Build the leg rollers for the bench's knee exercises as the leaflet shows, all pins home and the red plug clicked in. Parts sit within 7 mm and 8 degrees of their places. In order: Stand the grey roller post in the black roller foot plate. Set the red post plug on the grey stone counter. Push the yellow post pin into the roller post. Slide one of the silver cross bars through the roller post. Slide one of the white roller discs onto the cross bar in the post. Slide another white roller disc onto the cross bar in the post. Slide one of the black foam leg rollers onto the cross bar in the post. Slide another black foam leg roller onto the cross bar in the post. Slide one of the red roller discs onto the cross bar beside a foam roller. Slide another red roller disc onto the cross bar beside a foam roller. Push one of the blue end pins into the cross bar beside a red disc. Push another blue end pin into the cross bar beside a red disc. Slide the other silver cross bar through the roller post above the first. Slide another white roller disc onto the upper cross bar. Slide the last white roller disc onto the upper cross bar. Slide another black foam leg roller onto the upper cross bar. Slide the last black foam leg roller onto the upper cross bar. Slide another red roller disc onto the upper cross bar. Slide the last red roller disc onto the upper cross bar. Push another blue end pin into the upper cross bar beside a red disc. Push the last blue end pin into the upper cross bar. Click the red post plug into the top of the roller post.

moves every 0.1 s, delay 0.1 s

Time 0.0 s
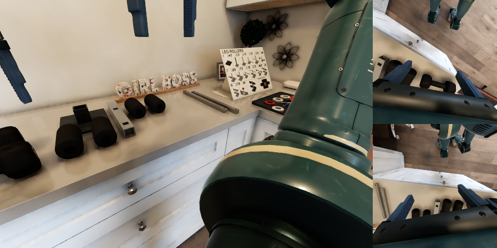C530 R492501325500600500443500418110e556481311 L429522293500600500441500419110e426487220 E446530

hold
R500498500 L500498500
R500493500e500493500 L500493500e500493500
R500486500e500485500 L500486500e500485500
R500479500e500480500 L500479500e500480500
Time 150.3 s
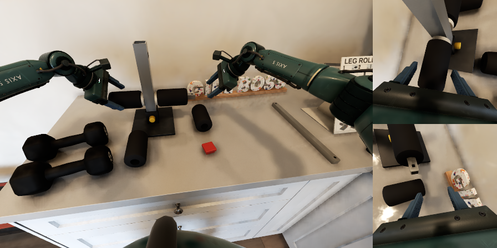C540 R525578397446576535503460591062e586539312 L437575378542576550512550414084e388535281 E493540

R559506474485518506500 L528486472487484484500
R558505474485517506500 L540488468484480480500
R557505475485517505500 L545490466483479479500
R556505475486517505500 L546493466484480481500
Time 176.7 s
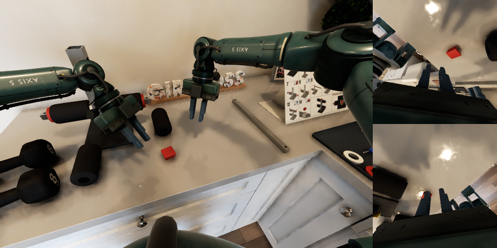C540 R507583352488596475590500457022e567519314 L470582324552582475543500590021e390528282 E493540

R500500500 B508464442
B507467447
B506470452
B505475459
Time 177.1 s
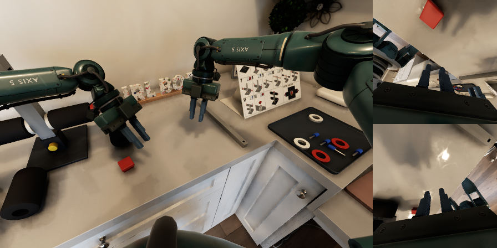C541 R507583352488596475590500457022e567520314 L470582324552582475543500590021e390528282 E493540

B504481468
B503487477
B502493488
B502496493
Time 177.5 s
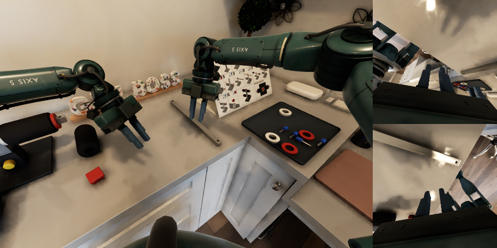C540 R507583352488596475590500457022e566520314 L469582324552582475543500590021e390528282 E493540

B506494486
B512488472
B518480456
B522474444
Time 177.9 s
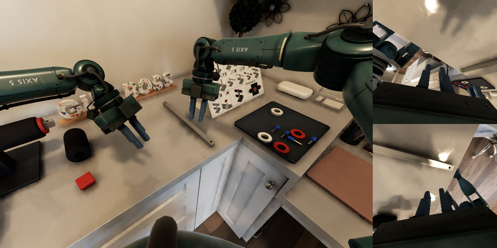C540 R507582352488596475590500457022e567520314 L470582325552582476543499590021e391528283 E493540

B525470435
B527467429
B528465426
B528466427
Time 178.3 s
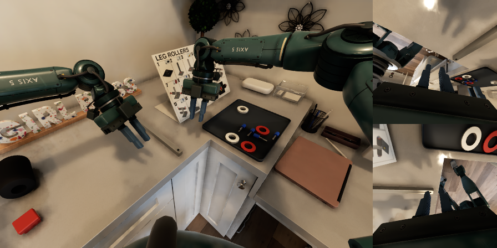C540 R507582352488596475590500457022e571520314 L470582324552582475543500590021e394528287 E493540

B526468431
B524472438
B519477450
B515483462
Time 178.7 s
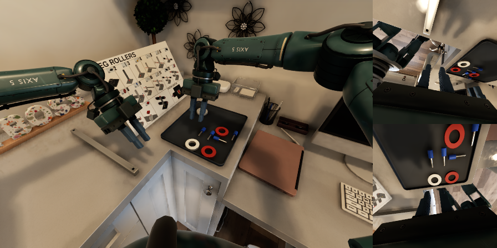C541 R507583352488596475590500457022e566520314 L469582324552582475543500590021e390528282 E493540

B509490477
hold
hold
hold
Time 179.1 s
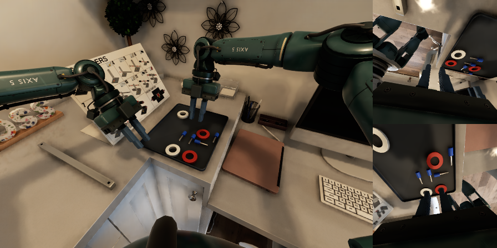C541 R506583352488596475590500457022e566520314 L469582324552582475543500590021e390528282 E493540

hold
hold
hold
hold
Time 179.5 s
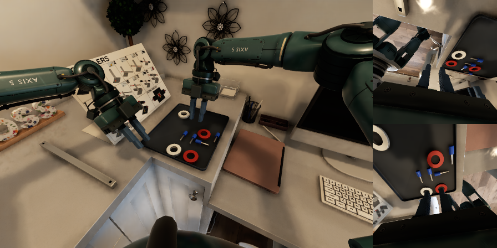C540 R507583352488596475590500457022e567520314 L470582324552582475543500590021e390528282 E493540

R494508505
R489517510
R484524513500501500500
R483525515
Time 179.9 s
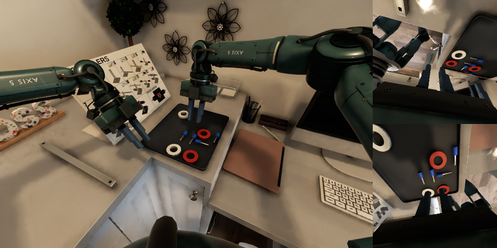C540 R504587355488596475590500457022e561524316 L470582324552582475543500590021e390528283 E493540

R485522513
R489516509
R494509505
hold
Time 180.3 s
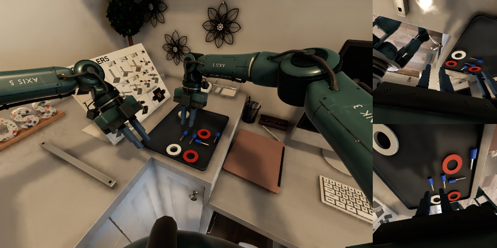C540 R498595359488596475590500456022e553530317 L470582324552582475543500590021e390528282 E493540

hold
hold
R499512503501501500500
R498523505
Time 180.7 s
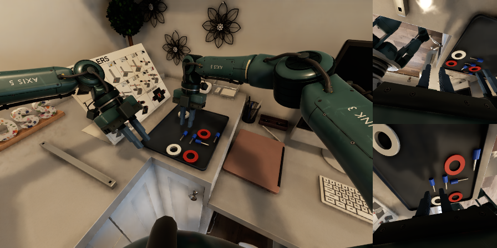C540 R498596360488596475590500456022e553530317 L470582324552582475543500590021e390528283 E493540

R498527504500501500500
R499523502
R500518501
R501513500
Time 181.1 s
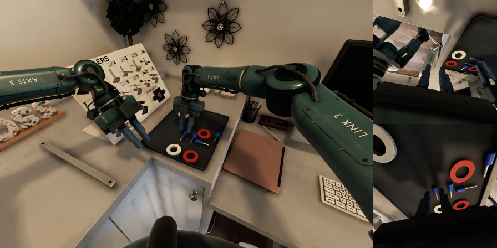C540 R497605361487596476589500455022e550536317 L470582324552582475543500590021e390528282 E493540

R500507500
hold
hold
R500500500500500500478
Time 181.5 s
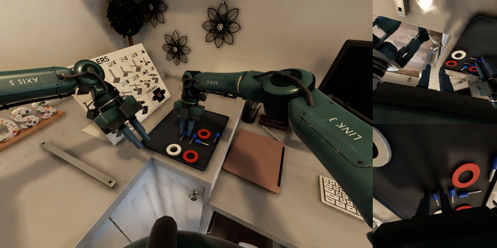C540 R497609361487596476589500455022e550538317 L470582324552582475543500590021e390528283 E493540

hold
hold
hold
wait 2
R500484500501500500500 L506502504
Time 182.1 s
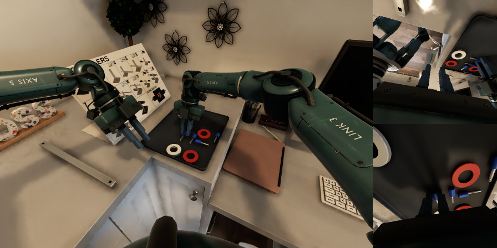C540 R497609361487596476589500455014e550538317 L470582324552582475543500590021e390528283 E493540

R501468501503498501500 L512504508
R504461506510491505500 L517505511
R507464511518483510500 L520506513
R509466515524477513500 L524508515
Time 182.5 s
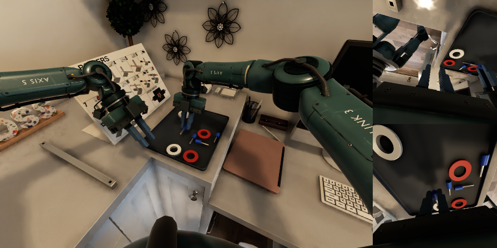C540 R498599362486597481591506460014e555531317 L474583327552582475543500590021e394529286 E493540

R510469516528474514500 L526509516
R509470516529473515500 L526509517
R508469515529473515500 L526509518
R508469514529473515500e545505485 L526508518501501500500
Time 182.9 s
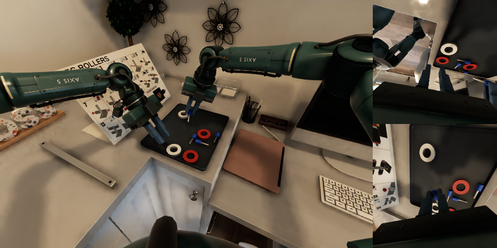C540 R502583369463592514593536509014e581523312 L486587335552582475543500590021e407532295 E493540

R508469514530473515500e542511484 L526508518
R509468513530473516500 L527509517
R509468511529473515500 L527509517
R509468511529473515500 L526509517
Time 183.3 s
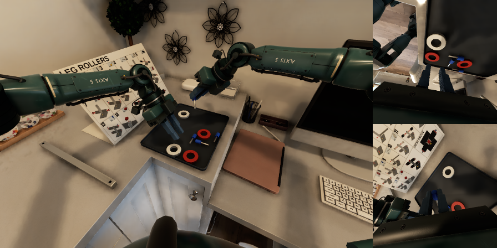C540 R505571374439573530574541553014e594528307 L496590341552582475544500590021e417534299 E493540

R508467510530472515500 L524508517
R508468509530473515500 L521507514
R508470507528475514500 L517506512
R507475504523479512500 L514505510
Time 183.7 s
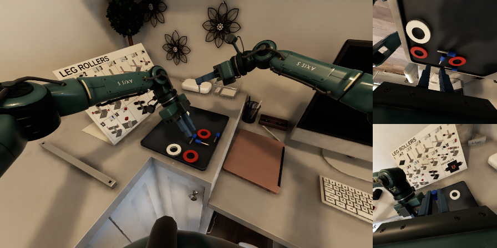C540 R509556379414544526538522590014e600542304 L506594348552582475544500590021e431538303 E493540

R504481503518484509500 L511504508
R502490502510491505500 L506502504
L502500501
hold
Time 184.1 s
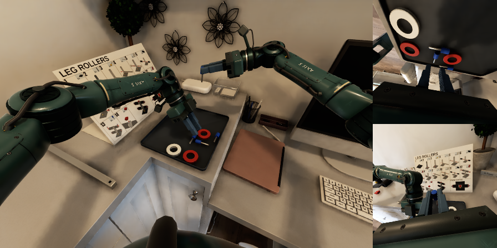C540 R511548380404526514515501599014e596549306 L511595351552582475544500590021e439541304 E493540

hold
hold
hold
L501511498500501501500
L502522497
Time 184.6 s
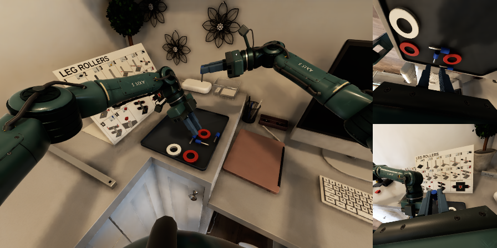C540 R511548380404526514514500599014e596549306 L511595351552582475544500590021e439540304 E493540

L503526497500501501500
L501522499
L501517500
L500512500
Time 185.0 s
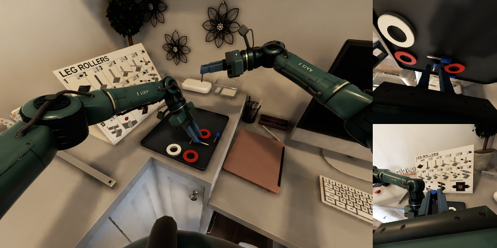C540 R511548380404526514514500599014e596549306 L511604350551582474545500589021e441545304 E493540

L500507500
hold
hold
L500500500500500500479
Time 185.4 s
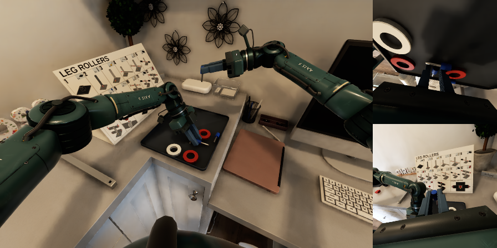C540 R511548380404526514514500599014e596549306 L511608350551582474545500589021e441547304 E493540

hold
hold
hold
hold
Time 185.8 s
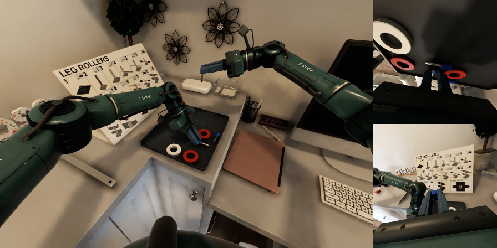C540 R511548380404526514514500599014e596549306 L511608350551582474545500589013e441547304 E493540

hold
L499485500
L497470500502502500500
L489464501509509501500
L480468500517516501500
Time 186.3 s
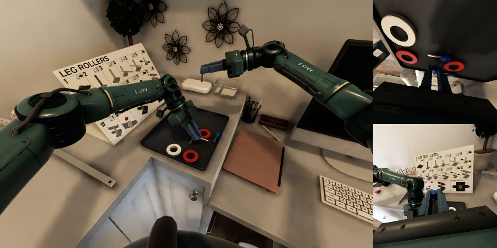C540 R511548380404526514514500599014e596549306 L510598350549584476550495587013e438541304 E493540

L471473501524522501500
L467479501528525501500
L465479502530527501500
L465479502530527501500
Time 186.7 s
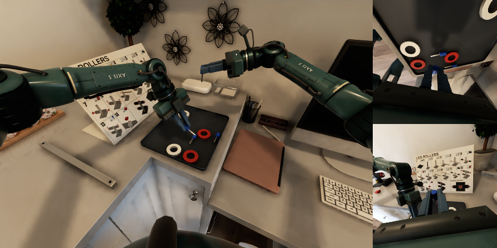C540 R511548380404526514514500599014e596549306 L498589351543590493573470562013e425532301 E493540

L466479501530527501500e457484481
L467479501530527501500e458487478
L468478502530527501500
L468478501530527501500
